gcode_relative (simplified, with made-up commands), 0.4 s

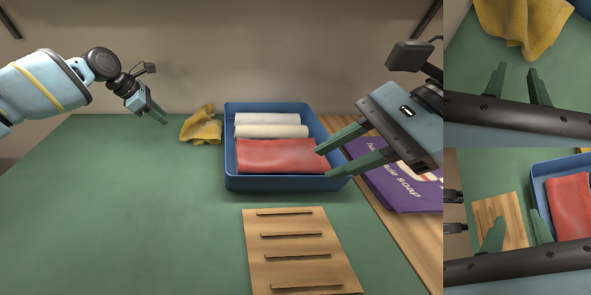R 401 -177 212, 7 57 -82, 100 -1 9, 40. L 692 198 96, 20 -47 -86, -95 -32 -5, 34. Base. Head 0 45. Camera 223 0 420, 71 0 -71, 0 -100 0

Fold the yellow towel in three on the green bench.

T2 G91 G1 X18.0 Y-12.8 Z-26.1 A-9.9 B2.9 C4.0 S33.8
